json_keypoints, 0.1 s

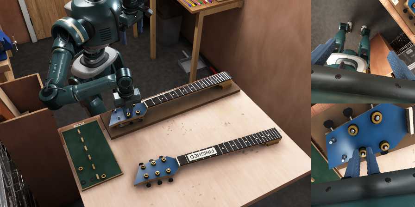R 431 -296 1035, 1 1 -100, 63 78 1, 14. L 284 -51 1245, 0 0 -100, 0 -100 0, 110. Base. Camera 1033 -986 2036, -38 58 -72, 83 56 0
{"right": {"points": [430.5, -297.5, 1154.6, 420.5, -309.6, 1034.5, 442.1, -283.1, 1034.9]}, "left": {"points": [284.4, -51.4, 1364.6, 284.5, -116.5, 1244.6, 284.2, 13.5, 1244.5]}, "base": [0.0, 0.0, 0.000]}

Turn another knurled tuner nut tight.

{"right": {"points": [430.0, -297.3, 1153.6, 416.3, -301.1, 1033.6, 443.7, -291.1, 1033.7]}, "left": {"points": [284.2, -51.6, 1364.6, 284.4, -116.7, 1244.7, 284.1, 13.3, 1244.6]}, "base": [0.2, 0.1, 0.000]}
